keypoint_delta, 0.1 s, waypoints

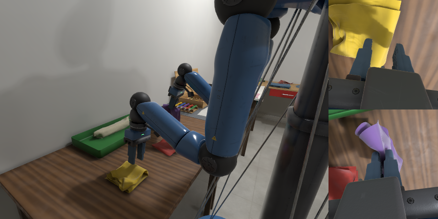R 56 297 947, -24 94 24, 56 -7 83, 9. L -93 399 575, -6 99 -10, 61 12 78, 36. Base. Camera 456, 1 32 95, 100 -4 0

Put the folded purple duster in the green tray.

R498499503503501502498502495 L500500500500500500500500500 B500500500
